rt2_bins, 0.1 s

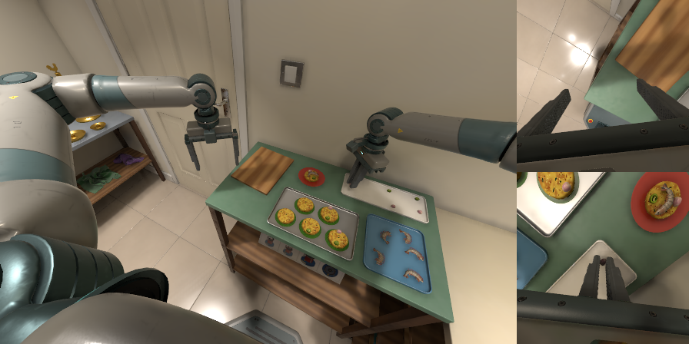R 699 -104 46, 0 0 -100, 84 55 0, 12. L 518 368 122, 0 0 -100, 57 -82 0, 128. Base. Camera 130 35 578, 64 28 -71, 41 -91 0

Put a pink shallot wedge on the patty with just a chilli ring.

0 118 134 128 130 129 169 232 128 128 128 128 128 128 1 128 128 128
